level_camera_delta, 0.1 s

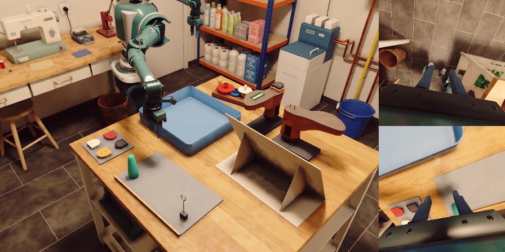R -145 830 1076, -1 100 0, 60 0 -80, 53. L 35 823 2167, -1 100 0, 66 1 -75, 38. Base. Camera 985, 0 60 80, 100 0 0

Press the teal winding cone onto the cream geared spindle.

R499501499 L500499499500500500500 B478491501
